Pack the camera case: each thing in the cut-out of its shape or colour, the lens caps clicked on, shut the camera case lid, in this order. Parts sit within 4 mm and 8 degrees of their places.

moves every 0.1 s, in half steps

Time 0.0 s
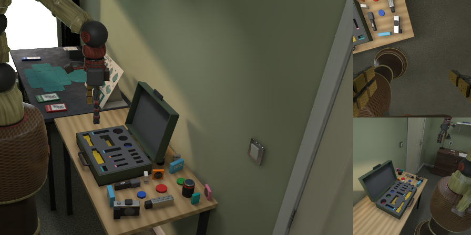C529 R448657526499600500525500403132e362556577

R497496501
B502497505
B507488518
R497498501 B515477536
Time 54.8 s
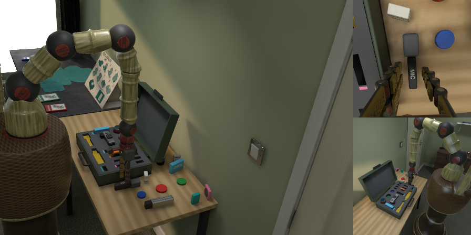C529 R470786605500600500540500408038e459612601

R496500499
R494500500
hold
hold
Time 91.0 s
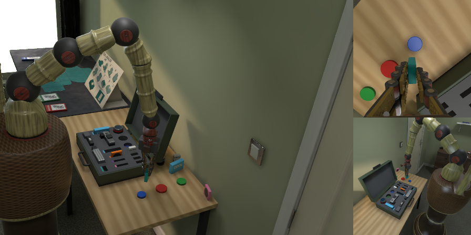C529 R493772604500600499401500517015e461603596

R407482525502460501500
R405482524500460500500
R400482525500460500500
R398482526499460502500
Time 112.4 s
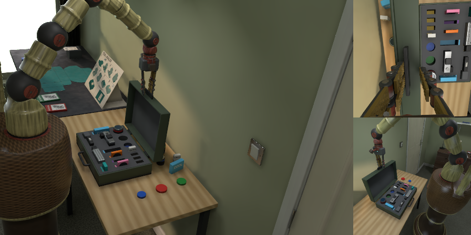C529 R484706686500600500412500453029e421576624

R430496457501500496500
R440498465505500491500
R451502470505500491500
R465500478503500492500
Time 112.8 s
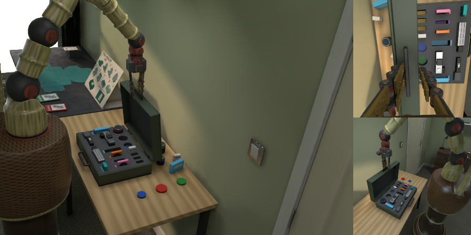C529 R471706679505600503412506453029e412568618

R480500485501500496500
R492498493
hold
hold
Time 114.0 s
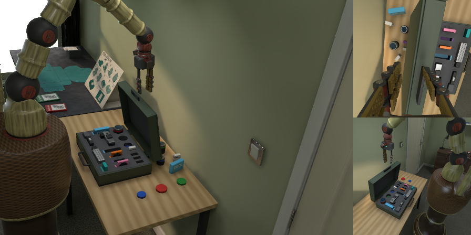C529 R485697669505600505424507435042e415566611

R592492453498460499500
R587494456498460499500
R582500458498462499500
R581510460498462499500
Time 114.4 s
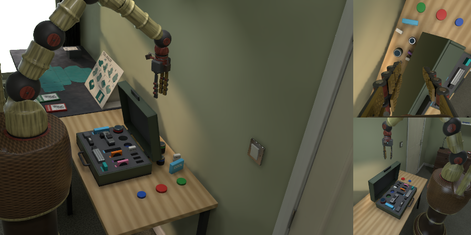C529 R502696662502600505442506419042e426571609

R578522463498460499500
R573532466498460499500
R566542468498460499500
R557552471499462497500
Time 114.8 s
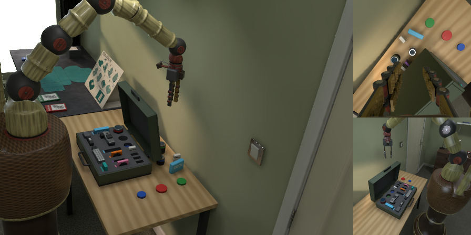C529 R519703654500600504470504405042e438580608

R546560476499462497500
R539566480499462497500
R533572484498460499500
R526578486498460499500
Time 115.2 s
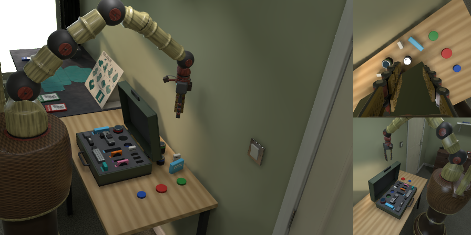C529 R528717650499600503497503400042e448590609

R521582488499460497500
R517582489499462497500
R511584491499462497500
R508588494499462497500
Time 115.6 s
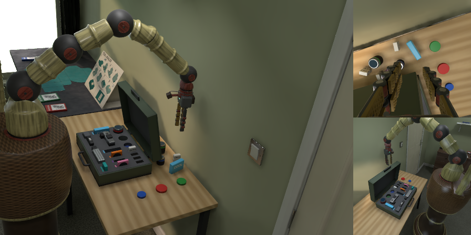C529 R533734648498600502524502403042e455602611

R501594496499460497500
R501596498499460497500
R498600499499462497500
R498604499499462497500
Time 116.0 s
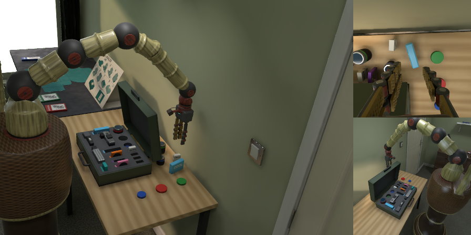C529 R533752647498600500547501412042e461615614

R496608499499464497500
R498602499501470498500
R496580499501480498500
R496554499501488498500
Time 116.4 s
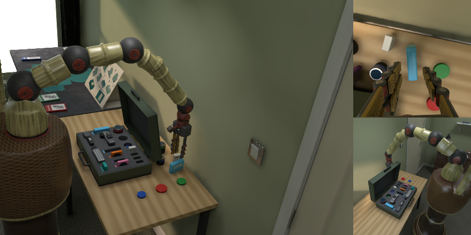C529 R533775647498600499567501426042e466630617

R496524499501494498500
hold
hold
R498496499
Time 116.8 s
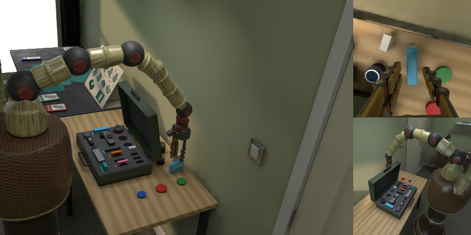C529 R533779647499600500569500428042e467632617

hold
hold
hold
R497494501
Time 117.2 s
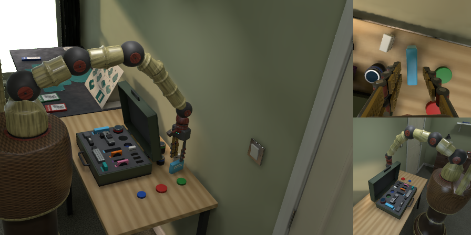C529 R533779647499600500569500428042e467633617

hold
hold
hold
R497518497500502500500
R497536497500504500473
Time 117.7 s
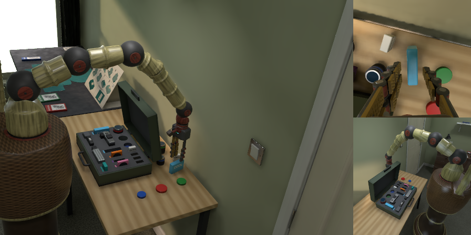C529 R533780648499600500569500428042e467633617

R495546496
R500534500
R498518499
R498504499
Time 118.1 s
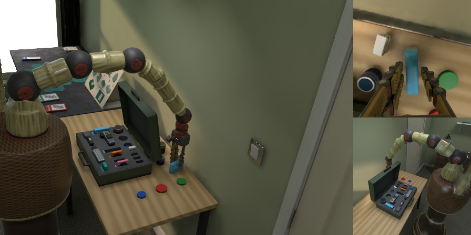C529 R533788648499600499568500427031e468640618

hold
hold
hold
hold
hold
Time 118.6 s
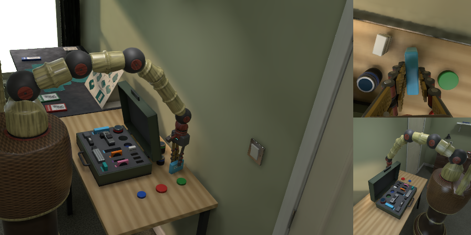C529 R533788647499600500568500427023e468640618

R494478494
R487460483
R472448459501502498500
R451454432500504500500
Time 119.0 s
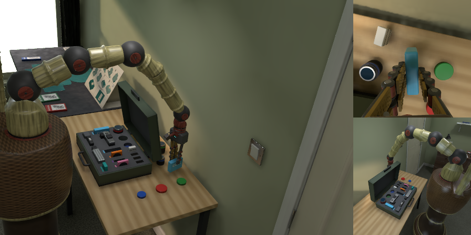C529 R531782644500600500568500426023e467632616

R445456420500506500500
R451452420
R443454427499506502500
R427458430499506502500
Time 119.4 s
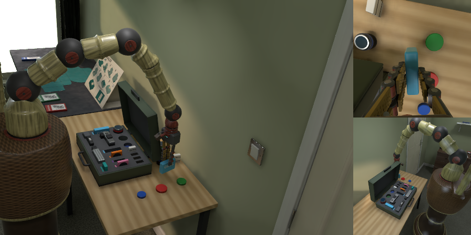C529 R520774628500600501565500424023e463617607

R410462435499508502500
R405462438497508501500
R399466448497508501500
R395470462499506502500
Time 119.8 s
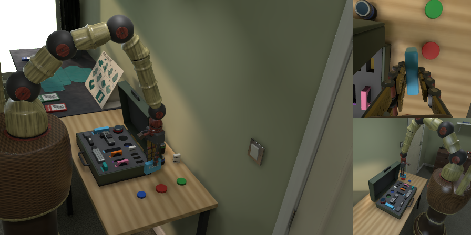C529 R499766615500600500560500420023e456603601

R392472488499508502500
R393472516499508502500
R399476548499508502500
R406480569499508502500
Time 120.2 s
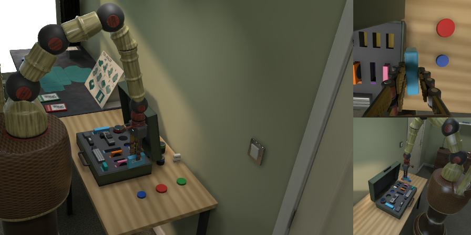C529 R478761619500600500556500417023e447594604

R418484584499508502500
R426486593499508502500
R429490594501508503500
R429492594502506501500
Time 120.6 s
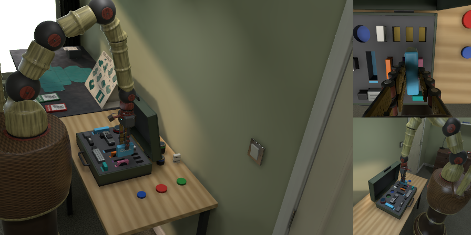C529 R465760636500600499551499414023e436591617

R431494595502506501500
R432500593502506501500
R437514580
R447528562504504501500
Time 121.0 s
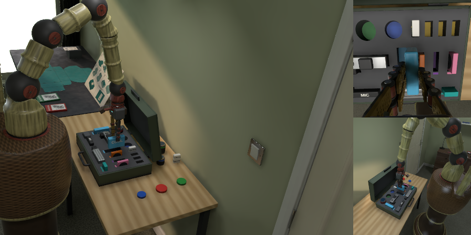C529 R450762656500600499548499412023e427592630

R464538536
R483540518
R496526505
R498508499
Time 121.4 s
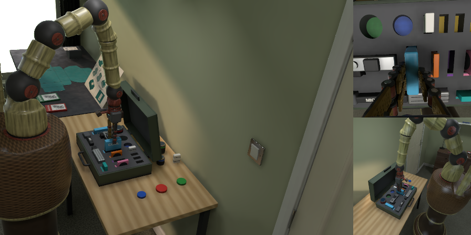C529 R446769659500600500547500412023e426598637

R500496500500500500500
hold
R499496497
hold
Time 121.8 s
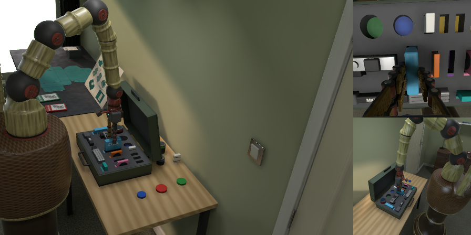C529 R446768660499600500547500412023e426598637

R501498496
R501502496
R501506496
R501508496
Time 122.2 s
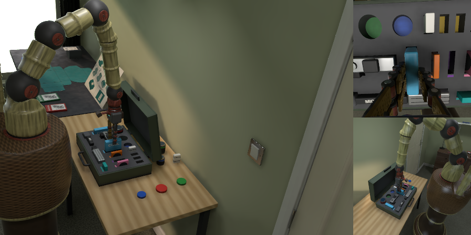C529 R446769659499600500547500412023e427599637

R501508498
R499508497
R499508497
R499508496
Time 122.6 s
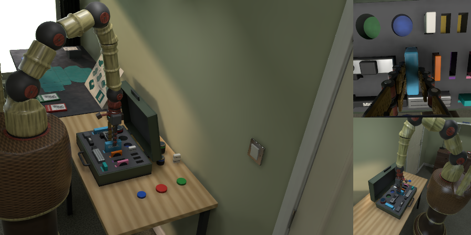C529 R447772659499600500547500412023e428601638

R499506497
R499506497
R499508497
R499508497
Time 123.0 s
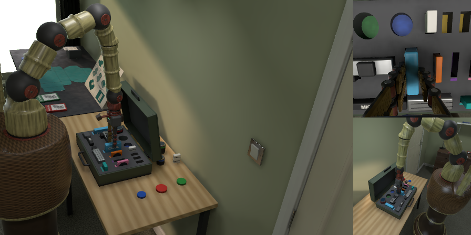C529 R446775659499600499547500412023e429603639

R501508498
R501506498
R499506496
R499506496
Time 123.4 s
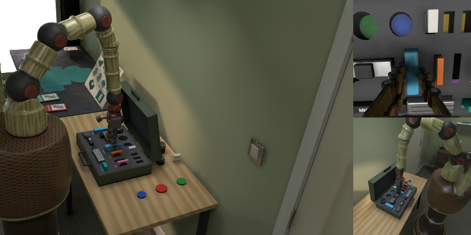C529 R447777659499600500547500412023e429605640

R499508497
R499508497
R499506497500500500510
R501502498500500500508
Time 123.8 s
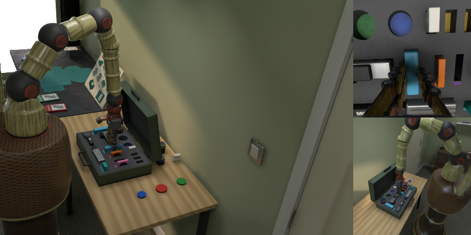C529 R446779659499600499547500412023e430607641

R501500498
hold
Re512502508
hold
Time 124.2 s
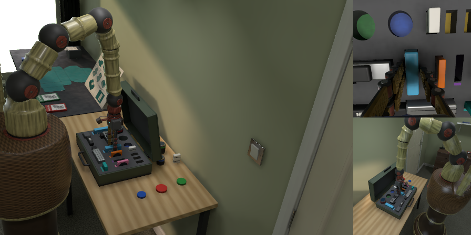C529 R447779660499600500547500412031e430608641

hold
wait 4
R499496496
hold
hold
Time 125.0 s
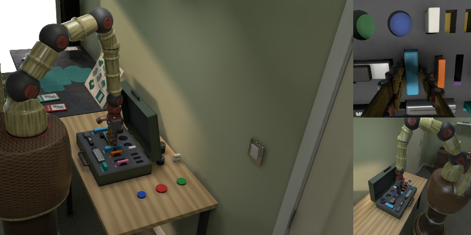C529 R447779659499600499547500412031e431607641

hold
R499476496
R501450498500500500537
R506418502
R509398503
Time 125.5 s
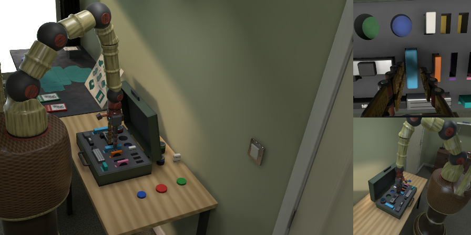C529 R447771659499600499547500412032e428600638

R513386505
R513386505
R513384506500506500500
R509384503500510500500
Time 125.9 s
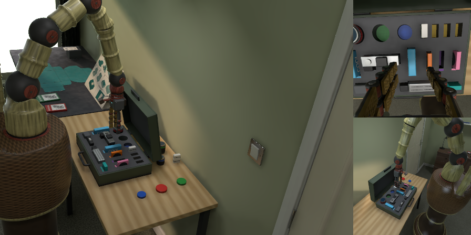C529 R450748661500600500546500411062e420583628

R508382503501516498500
R504382499501520496500
R508380503501522496500
R511382504501524496500
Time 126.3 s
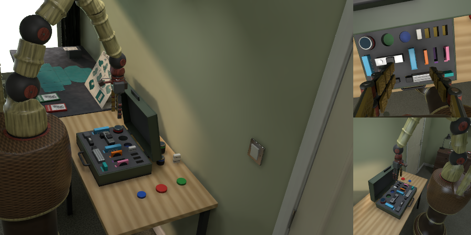C529 R451725661503600501534500406068e408569616

R524386510501526496500
R537392517501528496500
R554408527499528496500
R569426534499528496500
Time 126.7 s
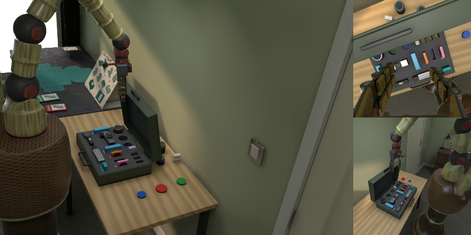C529 R456705664506600502518500402068e402562608

R582454543500528494500
R594474547500530494500
R598496548500530494500
R598514548501532492500
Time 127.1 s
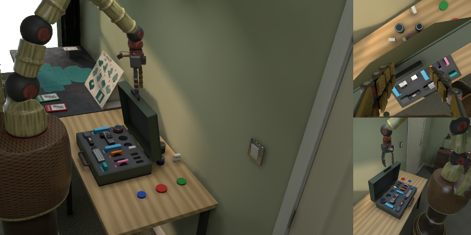C529 R476698675510600499495499400068e409567614

R590538546499532491500
R582556543499532491500
R568576536499530491500
R554592527501530492500
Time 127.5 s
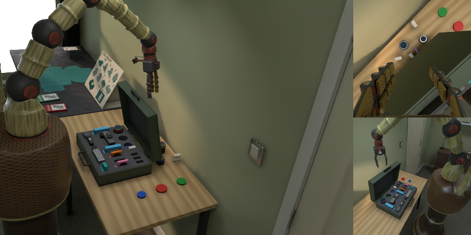C529 R494709684514599494473498404069e422580626

R538604519501530492500
R527608514499530491500
R518612510499530491500
R516614510499528491500
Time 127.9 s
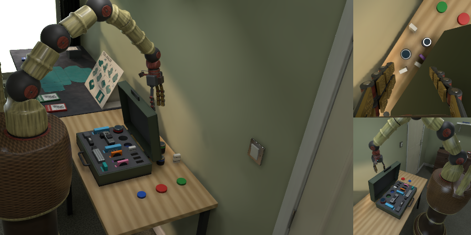C529 R501730688517598489453498412068e431595636

R514614509498526493500
R514614509498526493500
R514614509498524493500
R515612512498522495500
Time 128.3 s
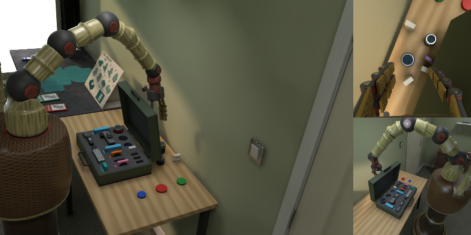C529 R504754691518597484437499422068e438614645

R518610510499520496500
R516604508499518496500
R513582498499512496500
R508556494501506496500
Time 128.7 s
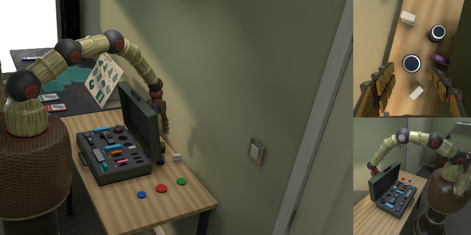C529 R508773693518596480428498431068e442634651

R504526493
Re512522508
hold
R499498497500500500500
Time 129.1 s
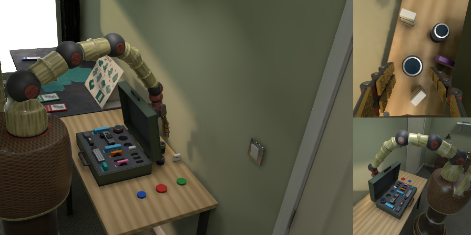C529 R509778692519596480427500432068e443637651

hold
hold
R502508494
R505522491
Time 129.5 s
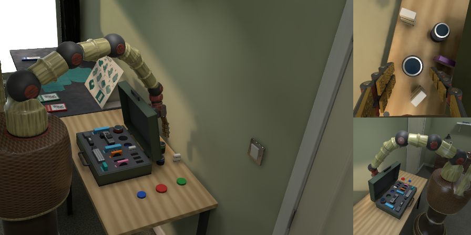C529 R509779692519596480427500432069e444638651

R506534487499502502500
R508534488500502500474
R506530489500500500500
R503520492
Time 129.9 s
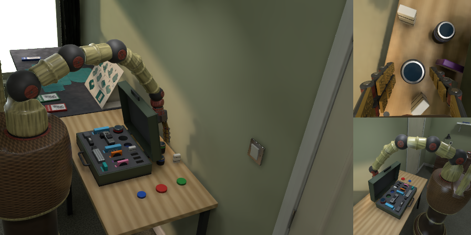C529 R510786690518596479426499432068e445644651

R500508494
hold
hold
hold
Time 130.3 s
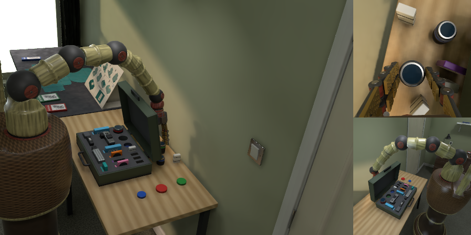C529 R510788690518596479427499432050e446646651

hold
hold
R499496497502500501492
hold
R499496497
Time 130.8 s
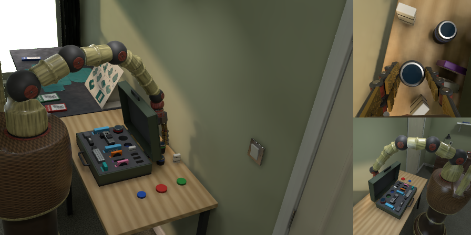C529 R511788690518596480427499432049e446645651

hold
R498494499
R494476504
R490452511
R485426526501496498500
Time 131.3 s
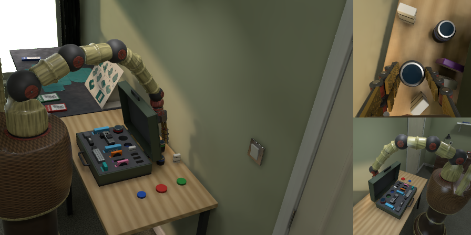C529 R510786691518596480427499432049e445642651

R476418540500494500500
R464428562500490500500
R452446577499486502500
R443464586498482499500
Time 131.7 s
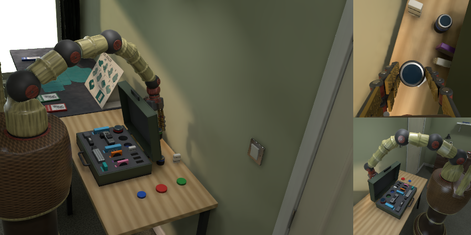C529 R503771703519596481432499427049e438634655

R438470593500482500500
R434474594500480500500
R434476594502478501500
R433478591502476501500
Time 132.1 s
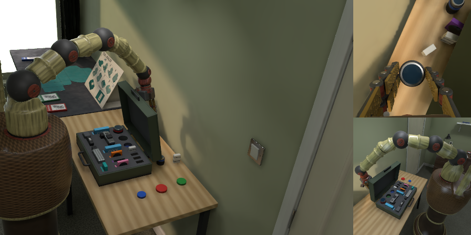C529 R490767723522596483443499418049e428635663

R431478590502476501500
R426480587502476501500
R420482580502476501500
R410480566502476501500
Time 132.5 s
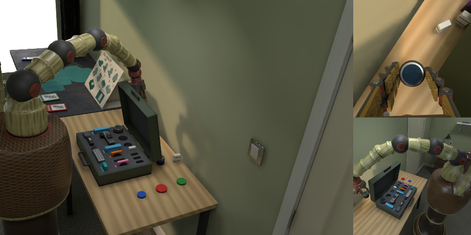C529 R476764741524596488457499410049e418638670

R402480546500474500500
R399482516500476500500
R401486485502476501500
R406488453502476501500
